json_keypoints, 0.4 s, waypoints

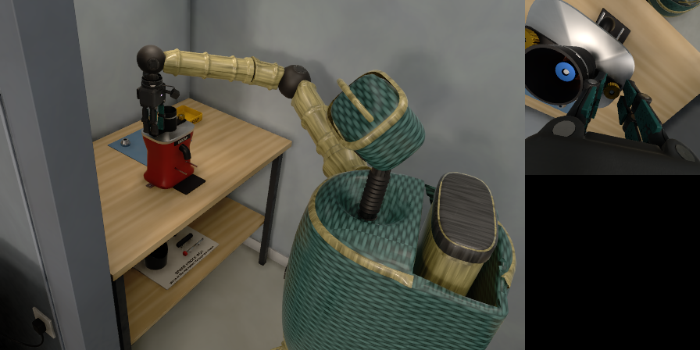R 792 -319 234, 0 0 -100, -6 100 0, 31. Base. Camera 58 809 991, 24 -79 -57, -93 -35 10
{"arm": {"points": [792.1, -318.8, 353.9, 793.8, -343.8, 233.9, 790.5, -293.4, 234.0]}, "base": [0.0, 0.0, 0.000]}

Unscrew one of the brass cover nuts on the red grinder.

{"arm": {"points": [792.8, -318.8, 364.6, 788.3, -343.4, 244.5, 797.3, -293.7, 244.6]}}
